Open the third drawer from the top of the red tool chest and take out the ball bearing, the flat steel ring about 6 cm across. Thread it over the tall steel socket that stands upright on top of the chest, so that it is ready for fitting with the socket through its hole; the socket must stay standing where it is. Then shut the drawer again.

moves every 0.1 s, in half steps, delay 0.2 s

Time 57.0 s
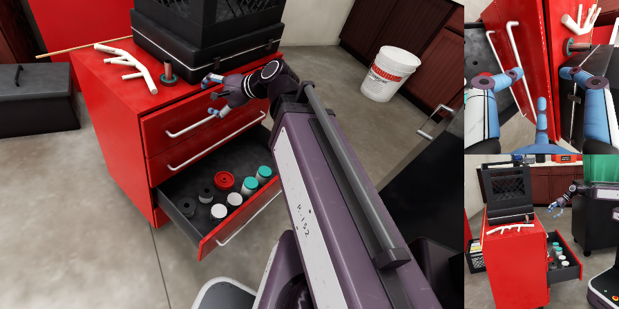C548 R508617407444566550499439579061t500462646i534520647m466520647e544576352

R635518471513472474500t500501500i499499500m502499500
R635518471513474474500t500505499i494496498m507496498
R635518469511474474500t500500501i499500500m501500500
R635518469511476474500t500505499i493496498m506496498
R635518469511476474500t500499501i500500501m498501501
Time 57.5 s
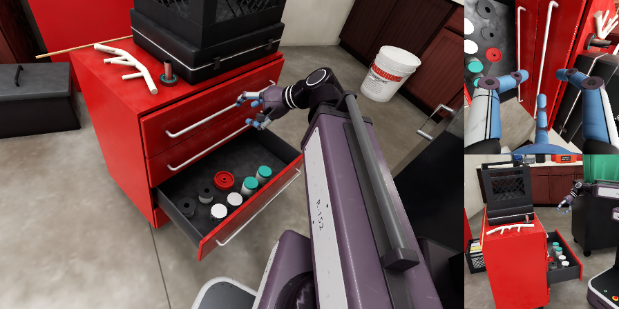C548 R535620401446571546474434571048t500468646i528516646m473516646e564576349

R635518469511478472500t500499500
R631518471511478474500m497502501
R621516474510480476500
R606514478508484480500
R584512482506488482500
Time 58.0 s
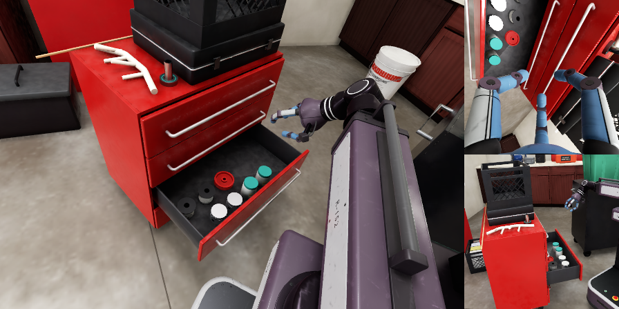C548 R561623395452576543452436560049t500467646i528516647m472516647e582576345

R560508487504492488500
R534506491502494492500
hold
hold
hold
